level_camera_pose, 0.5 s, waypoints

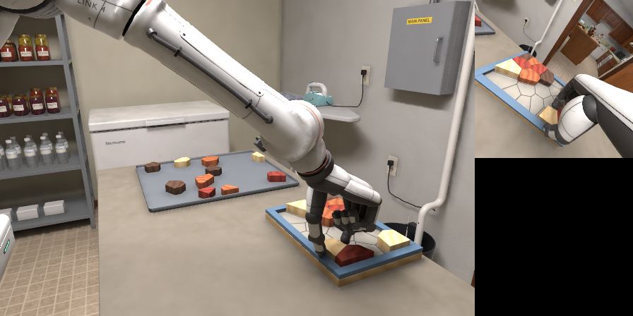R 191 389 615, 0 100 0, 87 0 49, 28, tips 21 32 176, 21 101 178, 9 61 103, -14 59 90, -31 58 81. Base. Camera 1283, -1 32 95, 100 2 0
R548597404500600500587500549028t500500500i500500500m500500500r500500500l500500500 B500500500

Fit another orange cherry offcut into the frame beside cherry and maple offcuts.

R548594404500600500587500549028i500499500m499501502r500498504l501499503
